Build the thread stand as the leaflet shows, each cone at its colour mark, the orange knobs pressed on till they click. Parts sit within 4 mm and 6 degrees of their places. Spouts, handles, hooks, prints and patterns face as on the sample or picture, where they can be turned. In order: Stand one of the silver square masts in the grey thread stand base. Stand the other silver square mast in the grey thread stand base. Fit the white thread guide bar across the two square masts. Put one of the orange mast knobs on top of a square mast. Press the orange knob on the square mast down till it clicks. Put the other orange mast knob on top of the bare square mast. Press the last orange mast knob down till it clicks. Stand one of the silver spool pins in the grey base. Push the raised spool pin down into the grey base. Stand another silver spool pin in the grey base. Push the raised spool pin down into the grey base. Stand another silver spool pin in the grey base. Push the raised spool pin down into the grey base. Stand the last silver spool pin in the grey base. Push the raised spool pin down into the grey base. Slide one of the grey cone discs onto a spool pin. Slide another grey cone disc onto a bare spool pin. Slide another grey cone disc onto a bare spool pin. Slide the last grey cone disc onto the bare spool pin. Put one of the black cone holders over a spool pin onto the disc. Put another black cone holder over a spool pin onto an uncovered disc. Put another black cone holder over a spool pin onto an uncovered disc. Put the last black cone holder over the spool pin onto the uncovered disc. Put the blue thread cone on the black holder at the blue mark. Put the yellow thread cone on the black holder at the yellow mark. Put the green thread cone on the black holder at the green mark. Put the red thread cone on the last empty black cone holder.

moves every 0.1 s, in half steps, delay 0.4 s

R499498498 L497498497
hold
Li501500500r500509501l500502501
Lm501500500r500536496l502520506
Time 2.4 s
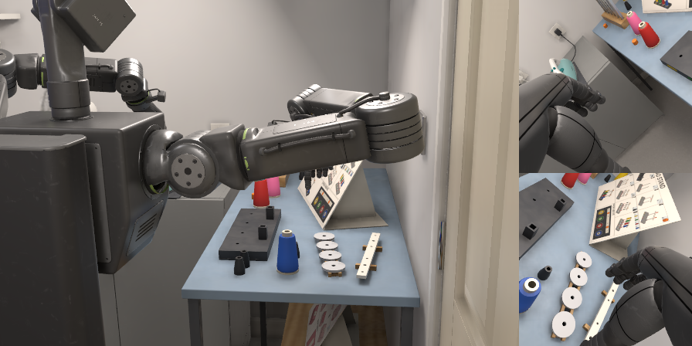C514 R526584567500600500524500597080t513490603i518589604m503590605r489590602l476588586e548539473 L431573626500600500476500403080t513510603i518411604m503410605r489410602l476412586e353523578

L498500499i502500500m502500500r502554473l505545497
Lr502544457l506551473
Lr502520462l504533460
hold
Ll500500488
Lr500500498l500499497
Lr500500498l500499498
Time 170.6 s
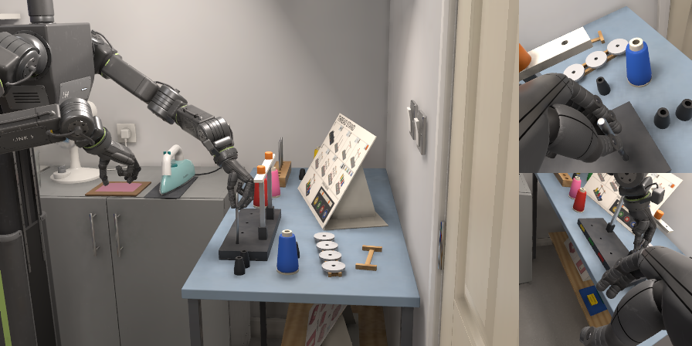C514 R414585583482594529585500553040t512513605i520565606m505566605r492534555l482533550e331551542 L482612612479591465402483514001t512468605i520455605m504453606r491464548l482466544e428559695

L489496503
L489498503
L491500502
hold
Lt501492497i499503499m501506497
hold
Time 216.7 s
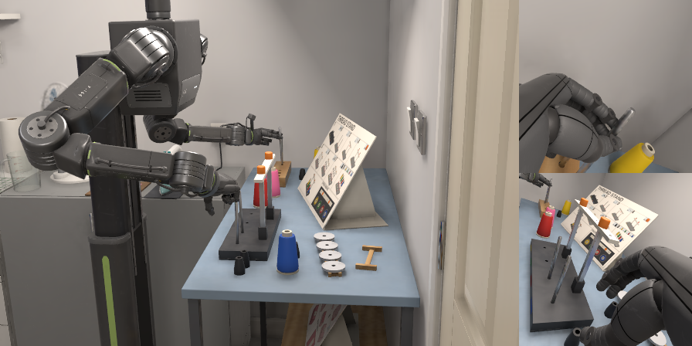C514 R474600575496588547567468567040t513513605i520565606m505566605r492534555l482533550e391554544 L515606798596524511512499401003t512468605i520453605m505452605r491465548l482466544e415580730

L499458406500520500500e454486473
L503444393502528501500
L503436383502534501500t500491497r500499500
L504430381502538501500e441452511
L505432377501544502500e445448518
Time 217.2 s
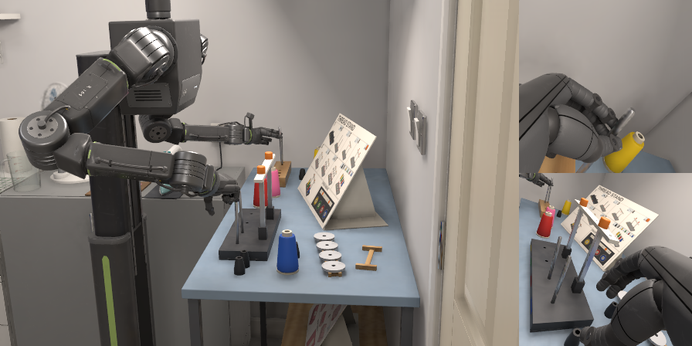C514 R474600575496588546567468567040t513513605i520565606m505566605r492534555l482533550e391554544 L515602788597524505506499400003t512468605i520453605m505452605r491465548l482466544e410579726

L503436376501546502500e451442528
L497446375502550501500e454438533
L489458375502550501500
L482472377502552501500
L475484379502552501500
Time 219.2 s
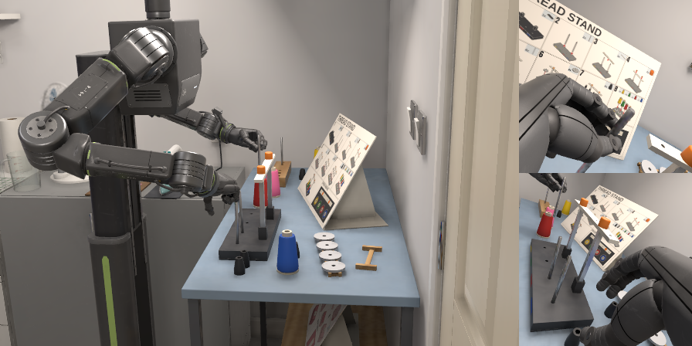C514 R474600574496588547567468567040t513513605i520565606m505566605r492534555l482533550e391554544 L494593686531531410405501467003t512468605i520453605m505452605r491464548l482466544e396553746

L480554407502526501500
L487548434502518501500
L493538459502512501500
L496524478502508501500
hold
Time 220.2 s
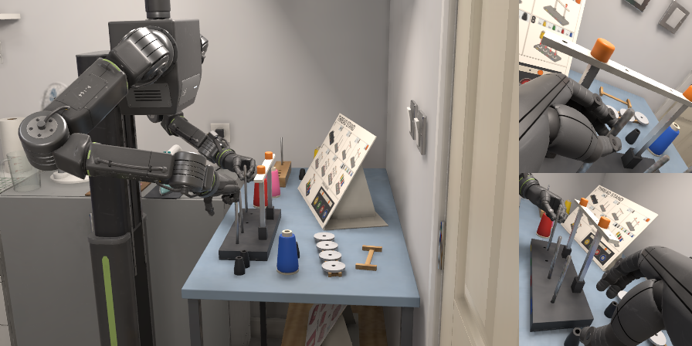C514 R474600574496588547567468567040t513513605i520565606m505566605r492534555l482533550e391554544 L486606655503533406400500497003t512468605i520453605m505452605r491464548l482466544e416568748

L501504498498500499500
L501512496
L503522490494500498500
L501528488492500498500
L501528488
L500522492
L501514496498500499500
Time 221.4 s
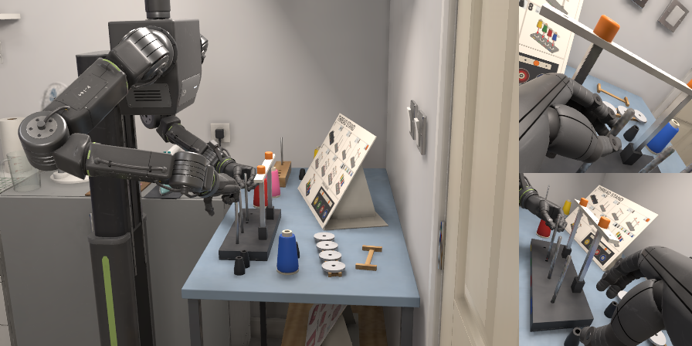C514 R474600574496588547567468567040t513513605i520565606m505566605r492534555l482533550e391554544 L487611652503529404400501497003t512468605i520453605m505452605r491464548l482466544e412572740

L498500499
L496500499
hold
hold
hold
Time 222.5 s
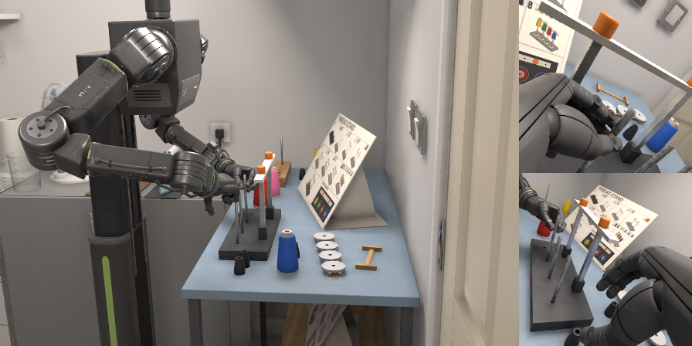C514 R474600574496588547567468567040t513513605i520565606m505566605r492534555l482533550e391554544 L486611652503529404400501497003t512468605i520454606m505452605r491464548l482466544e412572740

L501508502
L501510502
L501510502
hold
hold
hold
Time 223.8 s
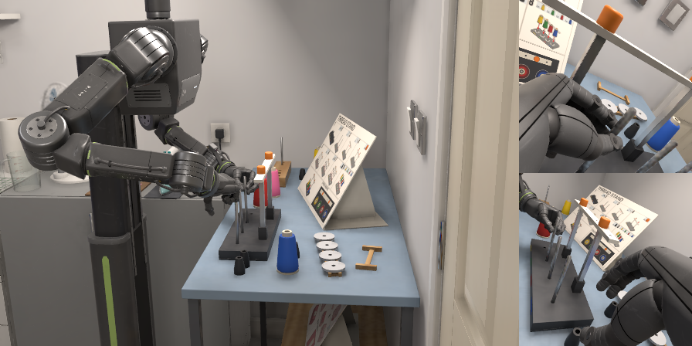C514 R474600574496588547567468567040t513513605i520565606m505566605r492534555l482533550e391554544 L486613652503529404400501497003t513468605i519453606m505452605r491464548l482466544e412573739

hold
L500498500
hold
L502502501
L502504501t500493498i500503499m500503499
Lt500498500i500501500m500501500
L499500502t500501500i500499500m500499500
Lt500501500m500499500
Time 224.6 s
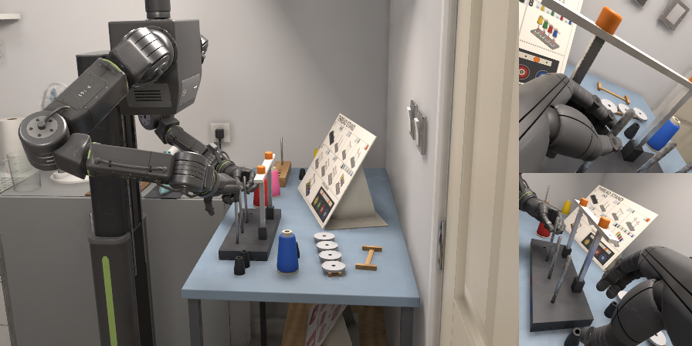C514 R474600574496588547567468567040t513513605i520565606m505566605r492534555l482533550e391554544 L486613652503529404400501497003t512468605i519454606m505452605r491464548l482466544e412573739

L501500504t500502500i499498500m500498500
L501496513t500502500i499497500m500497500e490496499
L500492523t500506500i500495500m500494500r500500501l500500501e488488507
L499484541t500509499i501491500m500491500r500500503e486476519
L495482555502500499500m500494500r500500503l501502503e485466531
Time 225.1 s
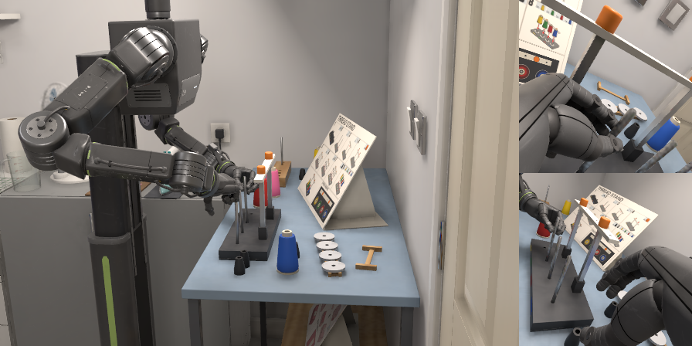C514 R474600574496588547567468567040t513513605i520565606m505566605r492534555l482533550e391554544 L486613652503529404400501497006t512470605i519452606m505451606r491464548l482466544e412573739

L491488556512498495500t500504499r500501505l500501504
L484500550524498490500
L478508533533498486500t501500500r500501503l500500503
L471514521540498484500i500500499
L468512510542498483500
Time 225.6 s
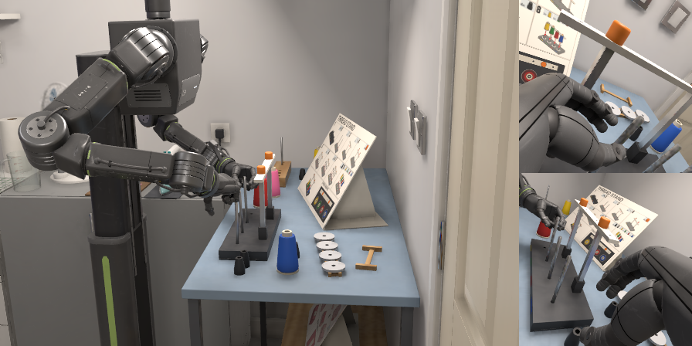C514 R474600574496588547567468567040t513513605i520565606m505566605r492534555l482533550e391554544 L486611659503530405400502497024t512479605i520443606m505442606r491465551l482467546e409568743

L466508501544496483500r500500501
L468500495545496481500
L472492490545498481500
L477484485545498481500e507488519
L486478484544498483500e521498520
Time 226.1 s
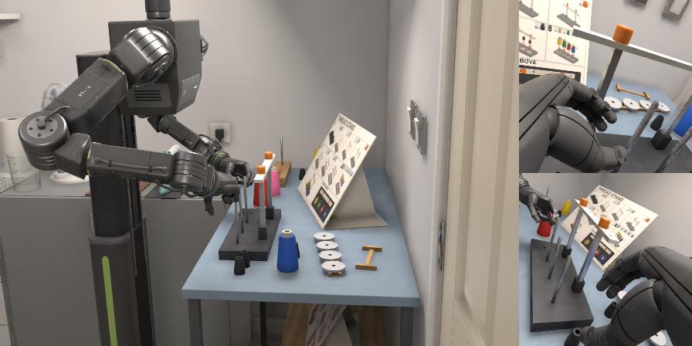C514 R474600574496588547567468567040t513513605i520565606m505566605r492534555l482533550e391554544 L481613664509552415401513497024t513479605i520442605m505442606r492466555l482467550e403562745

L495472482544496483500e523510513
L500472479544498483500e517520498
L504470478545498481500e509528482
L506470477544498483500e503532468
L511470474544498483500
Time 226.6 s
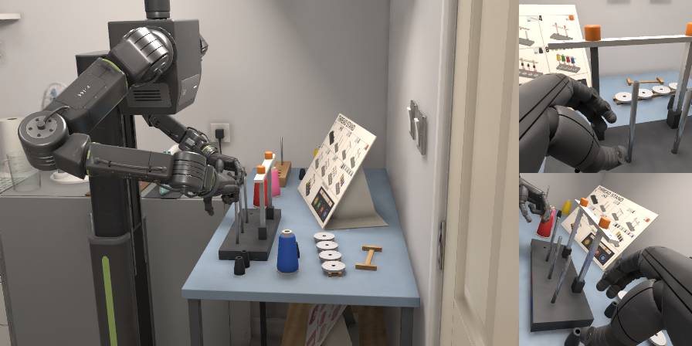C514 R474600574496588547567468567040t513513605i520565606m505566605r492534555l482533550e391554544 L476612662519574436403526501024t513479605i520442605m505442606r492466555l482467550e404560747

L516470473544498483500
L521472470544498483500
L523474471542498485500
L520480474533498486500
L518486480524500490500
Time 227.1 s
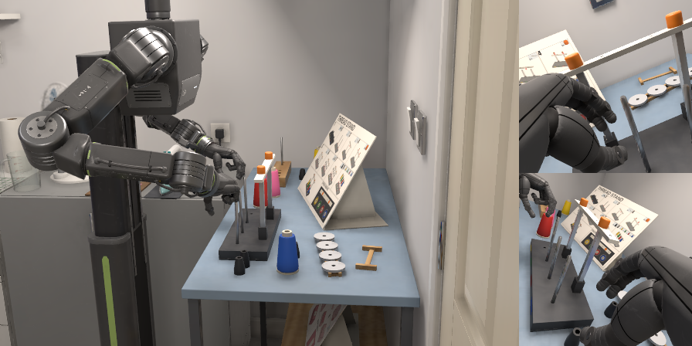C514 R474600574496588547567468567040t513513605i520565606m505566605r492534555l482533550e391554544 L478606658530587462407536509024t513479605i520442605m505442606r492466555l482467550e404566740

L511492489
hold
hold
hold
hold
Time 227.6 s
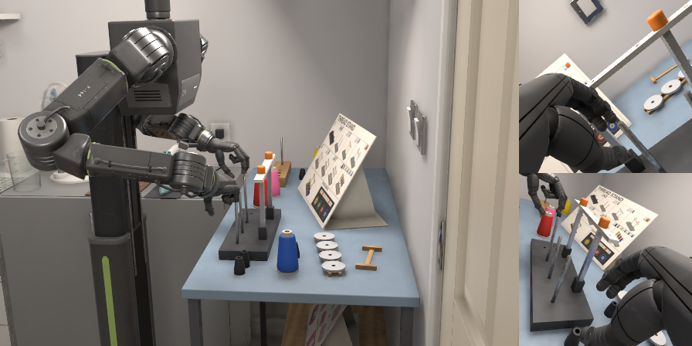C514 R474600574496588547567468567040t513513605i520565606m505566605r492534555l482533550e391554544 L482602653540591486411542518024t513479605i520442605m505442606r492466555l482467550e403573728

hold
hold
hold
L501500504
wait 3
L499504502
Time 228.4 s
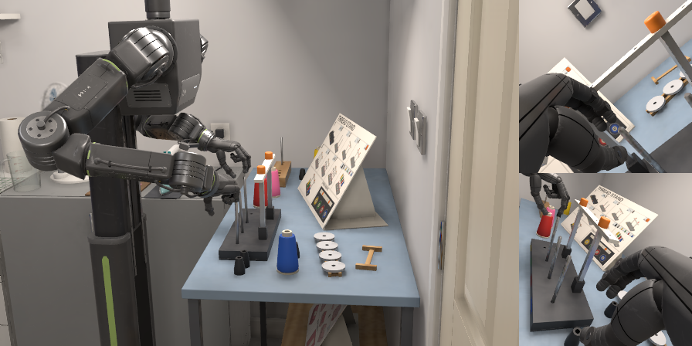C514 R474600574496588547567468567040t513513605i520565606m505566605r492534555l482533550e391554544 L482601653540591486411542518024t513479605i520442605m505442606r492466555l482467550e403573728

L497508503502500499500
L497514503
L499516504
L501518502
L503522503
L503524503
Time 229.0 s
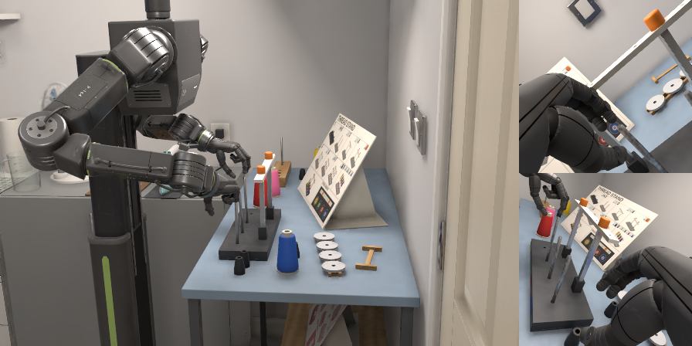C514 R474600574496588547567468567040t513513605i520565606m505566605r492534555l482533550e391554544 L482602654540590487411542519024t513479605i520442605m505442606r492466555l482467550e403573728

L505526505
L505528505i500503500
L505530505i500506500
L503528503i500508500
L501526502i499509500
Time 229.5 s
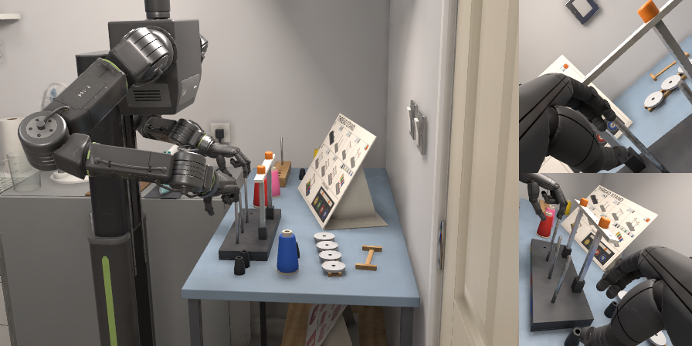C514 R474600574496588547567468567040t513513605i520565606m505566605r492534555l482533550e391554544 L482606654541590487412543519026t513479605i520438605m505442606r492466555l482467550e403573729

L501520502i498510499
L501512502i498510499
L501504502i498512498
L503494503i499513498e504504501
L503484503i499513498e504502501
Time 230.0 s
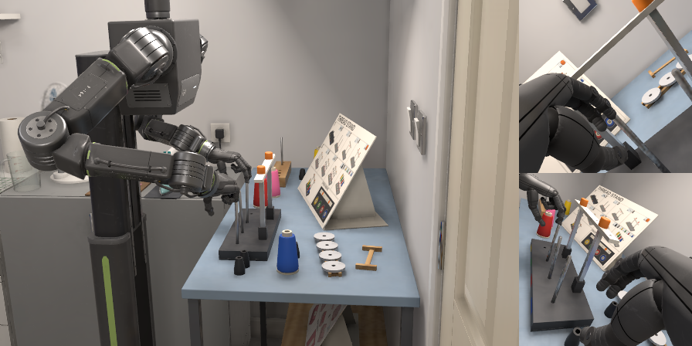C514 R474600574496588547567468567040t513513605i520565606m505566605r492534555l482533550e391554544 L482609654542590486412544519027t513479605i521437606m505442606r492466555l482467550e404573729

L503478503i499510498e502502501
L501482502e501500498
L499488502i500498500e501500498
Li501493501
Li501492501
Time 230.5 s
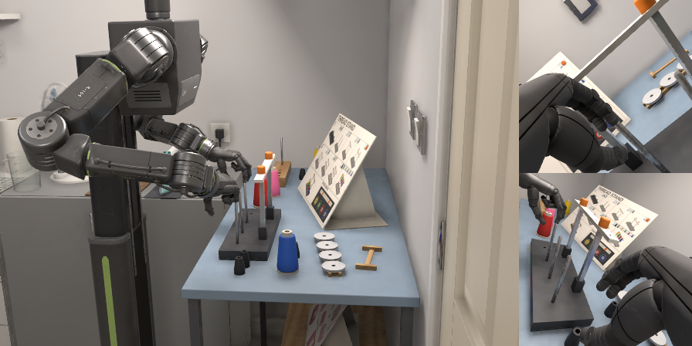C514 R474600574496588547567468567040t513513605i520565606m505566605r492534555l482533550e391554544 L483607654541590487412543519021t513479605i519449605m505442606r492466555l482467550e404574729

hold
hold
L501490502
L503478505498498499500
L509470519496494499500
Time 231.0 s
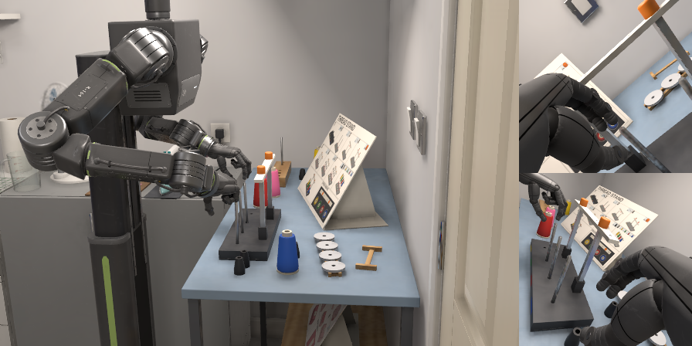C514 R474600574496588547567468567040t513513605i520565606m505566605r492534555l482533550e391554544 L482606654541590487411542519024t513479605i520443605m505442606r492466555l482467550e404574729

L519472536492490498500
L533490561489484495500
L544508583485480494500
L553526602482474491500e512474555
L558538614478468490500e511474551
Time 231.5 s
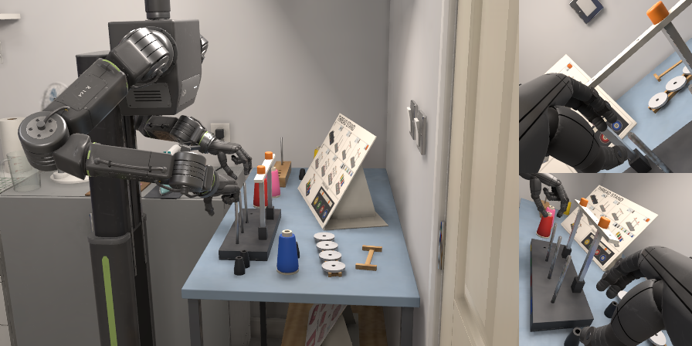C514 R474600574496588547567468567040t513513605i520565606m505566605r492534555l482533550e391554544 L484602656541590486411543516024t513479605i520442605m505442606r492466555l482467550e404573730

L563544619477464487500e508478538
L565544618477462487500e504486522
L564542615475460487500e504494509
L564536613475460487500
L563528609475460487500
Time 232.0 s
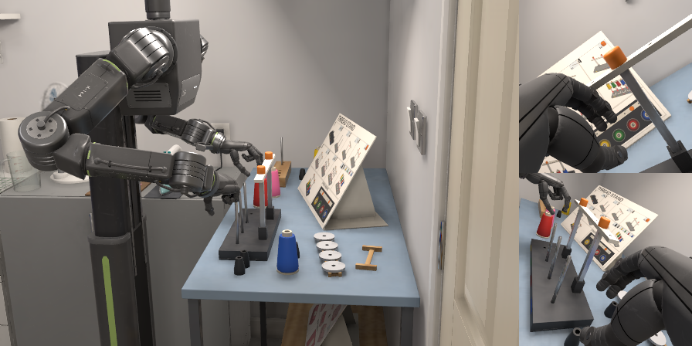C514 R474600574496588547567468567040t513513605i520565606m505566605r492534555l482533550e391554544 L494607676549585483413549494024t513479605i520442605m505442606r492466555l482467550e406568740

L566520607475460487500
L564510605475460487500
L565500601475460487500e519522491
L567486597475460487500e523522492
L565476595474460489500e527524493
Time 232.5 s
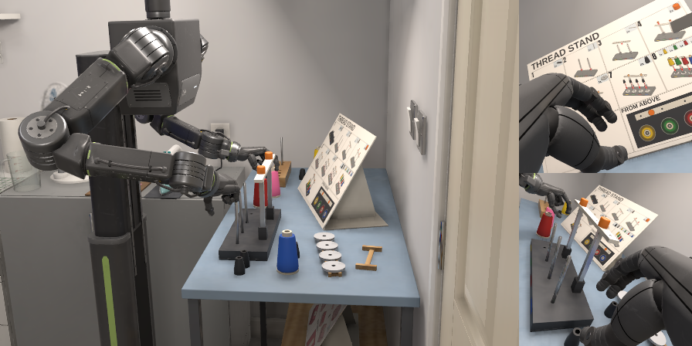C514 R474600574496588547567468567040t513513605i520565606m505566605r492534555l482533550e391554544 L508613698561577483424552462024t513479605i520442605m505442606r492466555l482467550e407568741

L564464592474458489500e527524491
L560456589475458487500e529524492
L555448588475460487500
L550444589475460487500
L540442594475460487500
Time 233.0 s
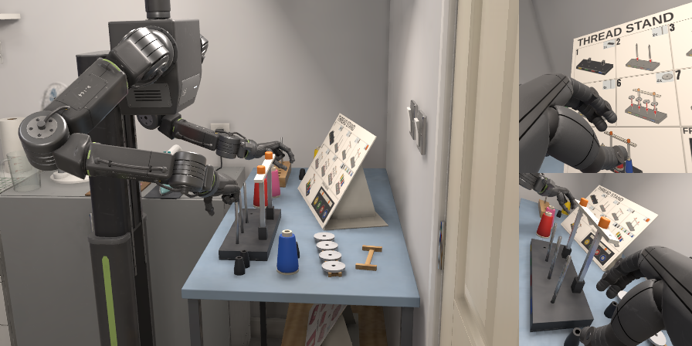C514 R474600574496588547567468567040t513513605i520565606m505566605r492534555l482533550e391554544 L523609720573568488445548432024t513479605i520442605m505442606r492466555l482467550e411572740

L531442598473460486500e526510505
L516450606473460486500e516502509
L500462614475460487500e504498507
L477482620474460489500e488496499
L460502624474462489500e474494491
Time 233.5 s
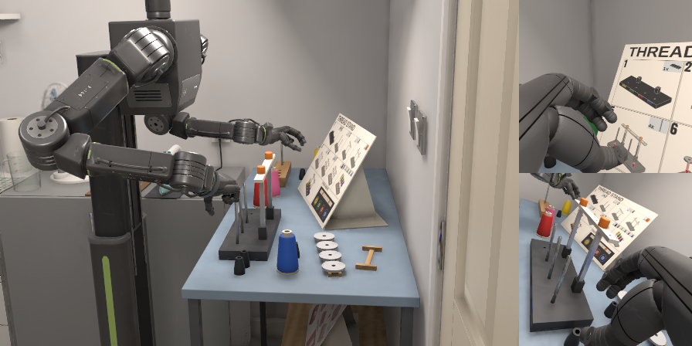C514 R474600574496588547567468567040t513513605i520565606m505566605r492534555l482533550e391554544 L532598737580560497468538413024t513479605i520442605m505442606r492466555l482467550e417575739

L444522621476462489500e466494482
L435536617477464487500e465496476
L430550611478464490500e466498474
L426558608480466490500e472500474
L428566604482470491500e478502475
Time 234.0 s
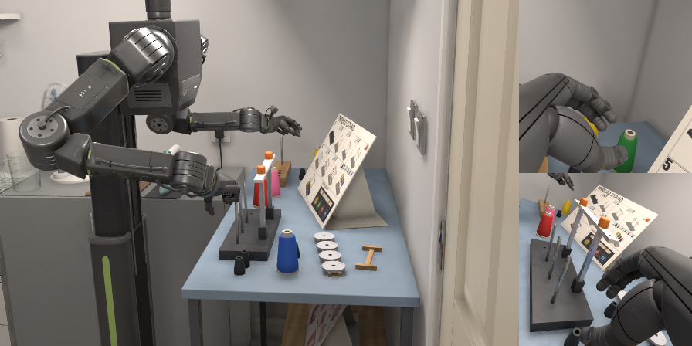C514 R474600575496588547567468567040t513513605i520565606m505566605r492534555l482533550e391554544 L528595761584553508495522403024t513479605i520442605m505442606r492466555l482467550e415574740

L428572603484474491500e489512466
L432576602485478494500e500522463
L440580598487480494500e515530461
L457578590490484497500e534536468
L475574576492488498500e545532479
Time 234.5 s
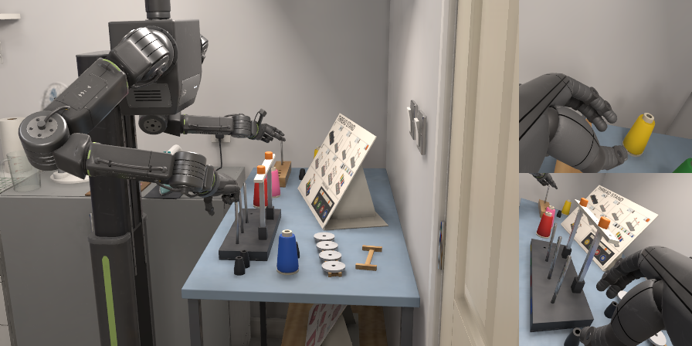C514 R474600575496588547567468567040t513513605i520565606m505566605r492534555l482533550e391554544 L514606784585549519518508402024t513479605i520442605m505442606r492466555l482467550e409574735

L491560556e544526491
L503542536e537518500
L505524520e524510503
L504510509500498500500e513504504
Le506502502
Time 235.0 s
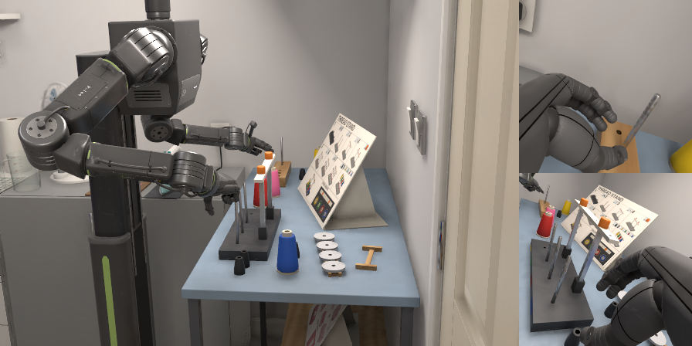C514 R474600575496588547567468567040t513513605i520565606m505566605r492534555l482533550e391554544 L505621802584548525528500404024t513479605i520442605m505442606r492466555l482467550e415580729

hold
hold
hold
hold
L501500498
